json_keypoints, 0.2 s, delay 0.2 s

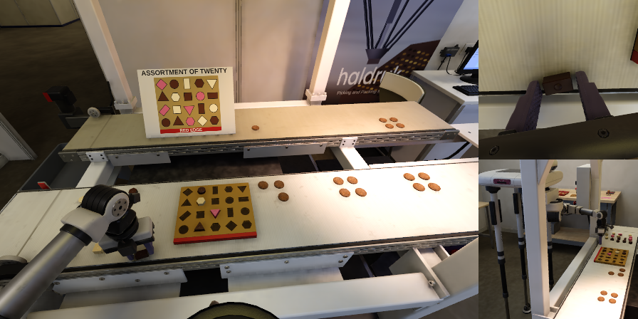R 532 247 21, 0 0 -100, 23 -97 0, 42. Base. Head -4 42. Camera 253 -6 604, 74 -5 -67, -7 -100 0
{"arm": {"points": [532.7, 247.1, 141.1, 525.4, 276.7, 21.0, 539.4, 216.5, 21.2]}, "base": [0.0, 0.0, 0.000], "head": [-0.068, 0.739]}

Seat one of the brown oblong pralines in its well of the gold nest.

{"arm": {"points": [532.6, 247.1, 141.1, 526.6, 271.0, 21.0, 538.0, 222.4, 21.2]}, "base": [0.1, 0.0, 0.000], "head": [-0.068, 0.741]}
